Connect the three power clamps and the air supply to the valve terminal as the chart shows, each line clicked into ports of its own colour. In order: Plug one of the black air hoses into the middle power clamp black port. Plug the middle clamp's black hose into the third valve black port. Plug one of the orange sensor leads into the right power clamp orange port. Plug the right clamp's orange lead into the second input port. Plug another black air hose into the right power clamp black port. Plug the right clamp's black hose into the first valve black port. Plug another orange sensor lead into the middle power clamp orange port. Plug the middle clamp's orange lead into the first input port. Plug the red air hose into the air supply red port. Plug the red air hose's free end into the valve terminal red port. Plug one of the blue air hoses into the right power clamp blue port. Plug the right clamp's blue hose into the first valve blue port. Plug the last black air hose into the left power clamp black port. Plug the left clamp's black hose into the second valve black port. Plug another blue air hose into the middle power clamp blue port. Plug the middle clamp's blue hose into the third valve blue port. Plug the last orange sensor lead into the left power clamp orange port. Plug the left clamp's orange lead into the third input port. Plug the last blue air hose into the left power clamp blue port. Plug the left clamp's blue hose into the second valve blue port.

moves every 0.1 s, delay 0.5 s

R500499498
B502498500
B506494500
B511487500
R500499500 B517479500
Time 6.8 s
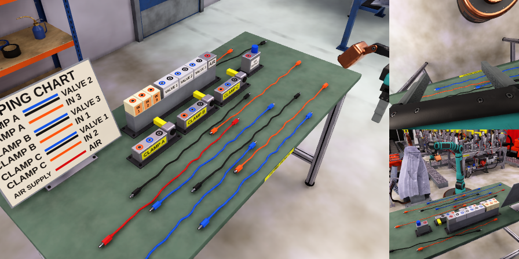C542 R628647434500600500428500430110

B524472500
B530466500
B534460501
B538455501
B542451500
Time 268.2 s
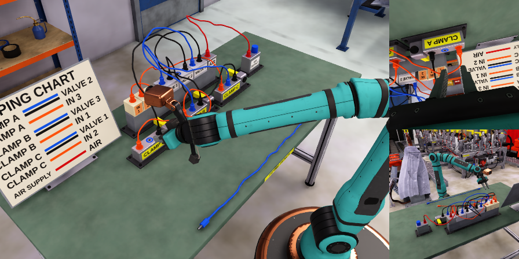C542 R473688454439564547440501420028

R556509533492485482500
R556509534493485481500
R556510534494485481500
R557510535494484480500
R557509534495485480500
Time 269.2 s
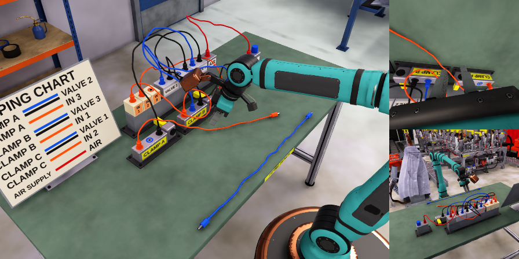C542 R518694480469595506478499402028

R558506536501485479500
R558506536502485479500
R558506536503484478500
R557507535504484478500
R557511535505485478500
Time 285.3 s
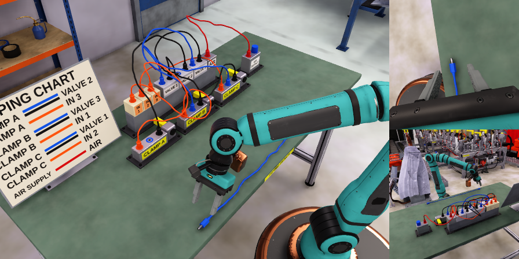C542 R505710395474591467422500563055

hold
hold
hold
R500500499
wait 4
R501503501500500500469
R501508502
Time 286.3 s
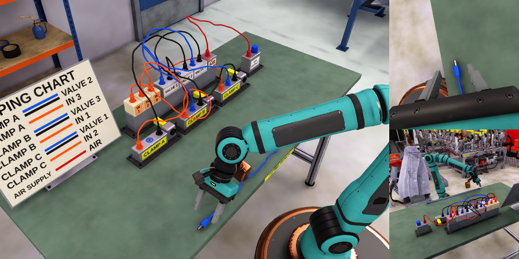C542 R505712393471590467424500565055

R501514503
R501517503500501500500
R501518502
R501518501
R501516500
R501513500
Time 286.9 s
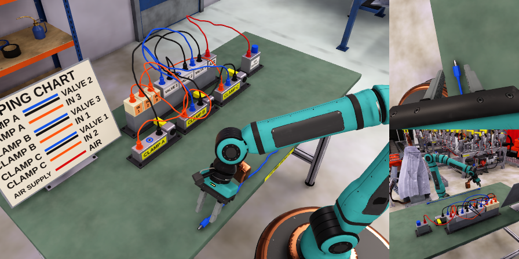C542 R505714394472590467424500565024

R501509500
R501506500
hold
hold
hold
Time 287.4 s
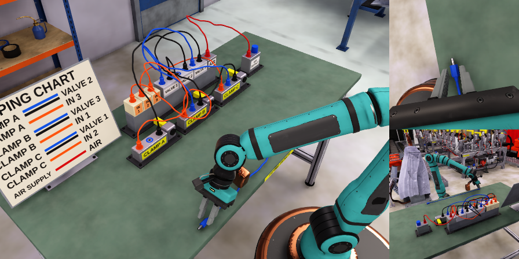C542 R505721394471590467424500566024

R501499500500500500476
hold
hold
hold
hold
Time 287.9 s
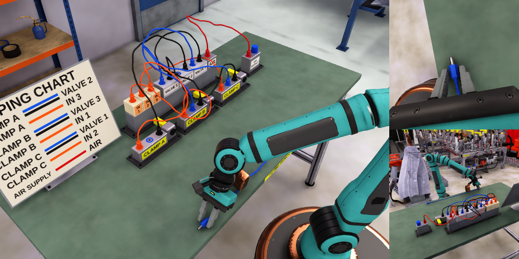C542 R505724394471590467425500566024

hold
R500492501501498499500
R499485504503496498500
R496476511506492496500
R493472517509488494500
R490474522511484492500
R488479523513482491500
R488485524514482492500
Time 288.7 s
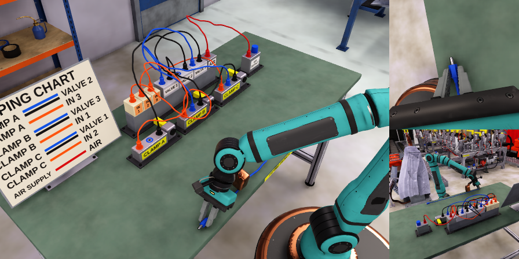C542 R505722395473590467423500564017

R488487524515482493500
R489489525515482494500
R489489525516481494500
R489490525516481495500
R489489524516481496500
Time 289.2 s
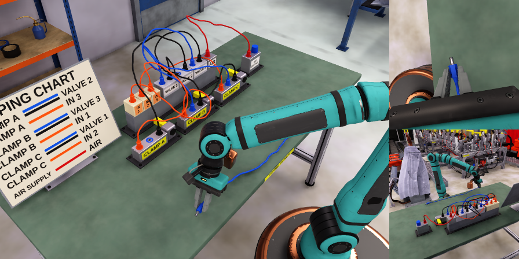C542 R501713403488597477412500547017

R489489524516482497500
R489489525516482498500
R489489525517482498500
R489489525517481499500
R489489525517481500500
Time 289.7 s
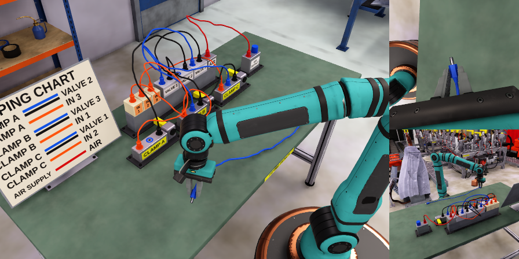C542 R496709413499600497403500523017

R489489525516482501500
R489489525516482502500
R489489525516482503500
R489489525516481504500
R489489525516481505500
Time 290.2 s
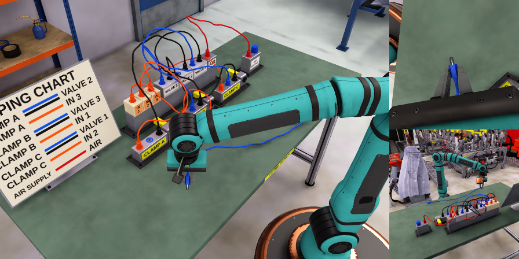C542 R491705423500598519400500497017

R489489525516481506500
R489489525516482507500
R489488525515482508500
R489489525515481508500
R489489525514481509500
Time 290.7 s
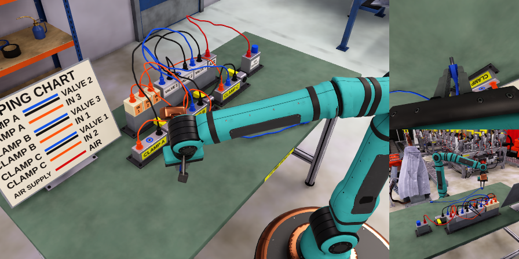C542 R486701433489592539404500471017

R489489525514481510500
R489489525514482511500
R488490526514483512500
R484492527514484513500
R480495530514486515500
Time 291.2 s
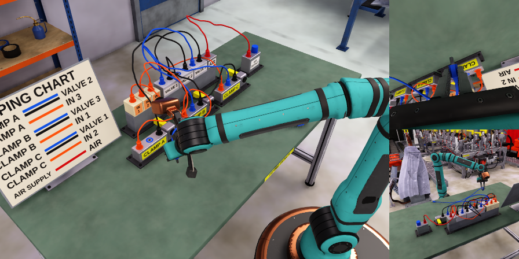C542 R481697443469580551415501447017

R472501534515490516500
R465507537514493516500
R460511538512496513500
R461513536508498509500
R469510528505499506500
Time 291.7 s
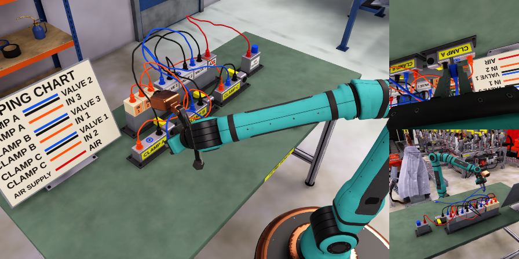C542 R475694454445562555429500429017

R478506520
R489502511
hold
hold
hold
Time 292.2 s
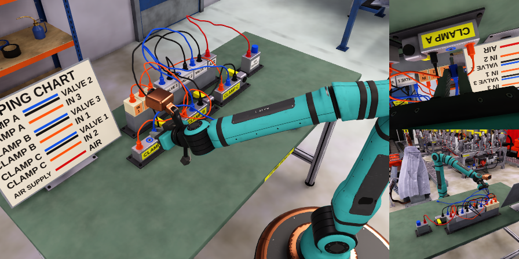C542 R460698468432544559434500425017

hold
hold
hold
R502498501
hold
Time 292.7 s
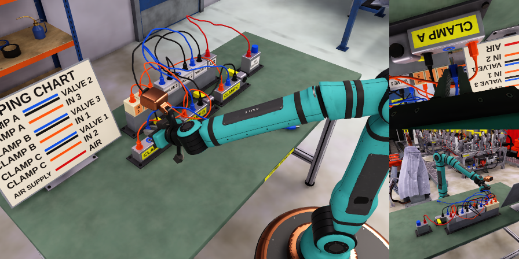C542 R457699471432542560434500425017

hold
hold
hold
hold
R501500500
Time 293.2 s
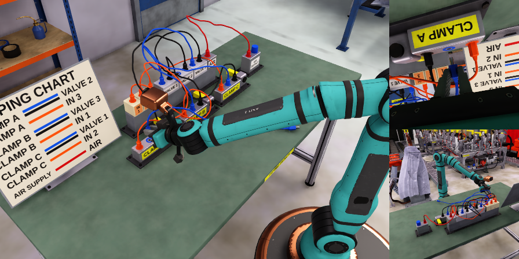C542 R457699471432542560434500425017

R501506500
R501512499
R501514499
R501512500
R501508500
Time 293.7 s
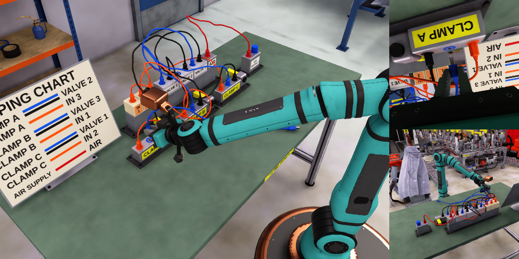C542 R457699471432542560434500425017

R501506500
hold
hold
hold
R501500500
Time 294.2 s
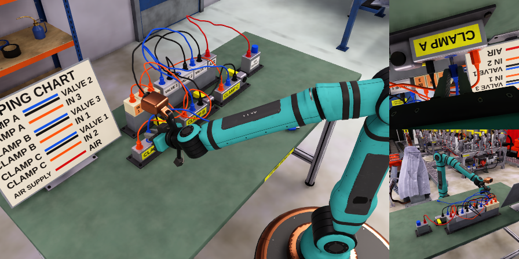C542 R457704471432542560434500425017

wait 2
R501505500
R501509500
R501513500
R501512500
R501511500
hold
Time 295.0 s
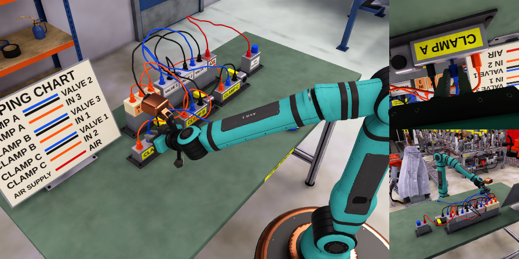C542 R457705471432542560434500425017

hold
hold
hold
R501502500
R501498500
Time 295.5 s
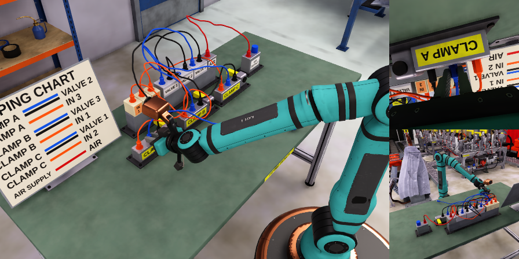C542 R457708471431541560434500425017

R501497500
hold
hold
hold
hold
